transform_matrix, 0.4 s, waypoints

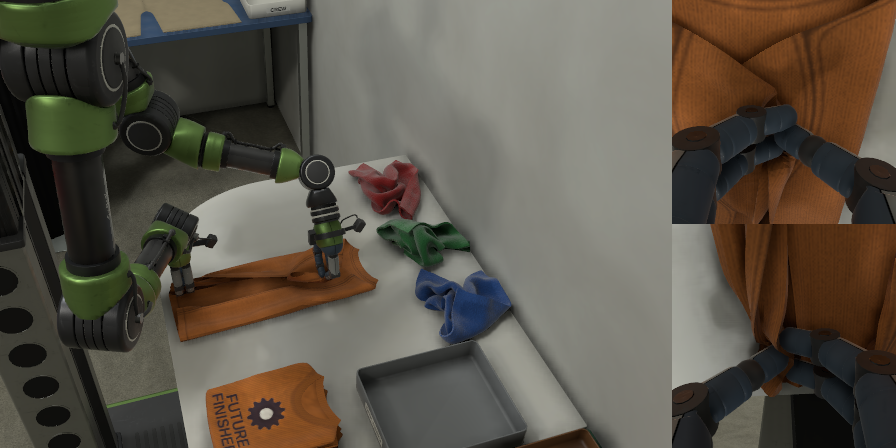R 174 65 25, 0 0 -100, 3 -100 0, 0, tips 0 -6 142, 12 6 144, -12 7 144. L 482 2 29, 1 -1 -100, 3 -100 1, 0, tips 0 3 141, 12 -1 143, -12 -7 145. Base. Camera 147 -1087 1152, 23 72 -65, 95 -30 0
right matrix: 0.999 0.033 0.003 0.174 0.033 -0.999 -0.004 0.065 0.002 0.004 -1.000 0.025; gripper: 0.000; thumb: 0.000 -0.006 0.142; index: 0.012 0.006 0.144; middle: -0.012 0.007 0.144
left matrix: 0.999 0.034 0.006 0.482 0.035 -0.999 -0.010 0.002 0.006 0.010 -1.000 0.029; gripper: 0.000; thumb: 0.000 0.003 0.141; index: 0.012 -0.001 0.143; middle: -0.012 -0.007 0.145
base: 0.000 0.000 0.000

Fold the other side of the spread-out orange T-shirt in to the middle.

right matrix: 0.999 0.033 0.002 0.174 0.033 -0.999 -0.004 0.059 0.002 0.004 -1.000 0.025; thumb: 0.000 -0.011 0.144; index: 0.012 0.010 0.145; middle: -0.012 0.011 0.145
left matrix: 0.999 0.035 0.006 0.482 0.035 -0.999 -0.010 0.002 0.006 0.010 -1.000 0.029; thumb: 0.000 -0.018 0.128; index: 0.012 0.014 0.134; middle: -0.012 0.014 0.134
